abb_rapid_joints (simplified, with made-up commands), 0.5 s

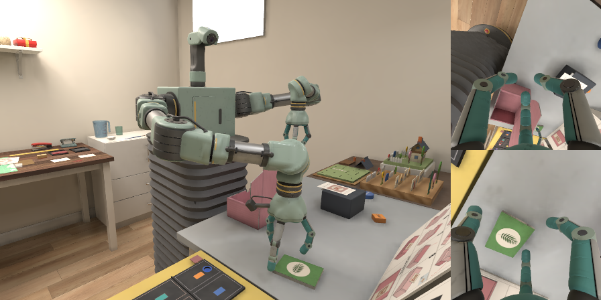R joints 84 21 -94 74 -124 99 95, 578 -120 840, -1 0 -100, -30 95 0, 103, tips 0 -85 146, 40 23 146, -41 24 147. L joints 107 70 -89 142 -113 118 92, 302 298 1004, 0 0 -100, 50 87 0, 34, tips 0 25 147, 22 -13 147, -21 -13 146. Torso joints 337. Base. Camera 945 -629 1236, -74 63 -22, 64 76 1
T_ROB_R: MoveAbsJ [83.5,21.4,-94.2,74.2,-124.2,99.2,95.3], v10, fine, tool0;
T_ROB_R: g_MoveTo 102.8;
T_ROB_R: Set_thumb [0.0,-84.8,145.6];
T_ROB_R: Set_index [40.4,23.2,146.4];
T_ROB_R: Set_middle [-40.6,23.6,146.9];
T_ROB_L: MoveAbsJ [106.6,70.3,-89.1,141.6,-113.4,117.9,92.5], v10, fine, tool0;
T_ROB_L: g_MoveTo 33.5;
T_ROB_L: Set_thumb [0.0,24.6,146.6];
T_ROB_L: Set_index [22.0,-12.5,146.5];
T_ROB_L: Set_middle [-20.9,-12.7,146.1];
Set_torso [337.3];
Set_base [0.0,0.0,0.0];

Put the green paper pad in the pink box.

T_ROB_R: MoveAbsJ [83.7,13.9,-94.0,58.8,-122.6,98.6,89.5], v150, fine, tool0;
T_ROB_R: g_MoveTo 102.1;
T_ROB_R: Set_thumb [0.0,-84.8,145.5];
T_ROB_R: Set_index [40.5,23.2,146.3];
T_ROB_R: Set_middle [-41.1,24.0,146.8];
T_ROB_L: MoveAbsJ [106.6,70.2,-89.0,141.7,-113.4,117.9,92.7], v10, fine, tool0;
T_ROB_L: g_MoveTo 33.4;
T_ROB_L: Set_thumb [0.0,24.7,146.6];
T_ROB_L: Set_index [21.9,-12.4,146.6];
T_ROB_L: Set_middle [-21.2,-12.8,146.2];
Set_base [0.3,0.1,0.0];
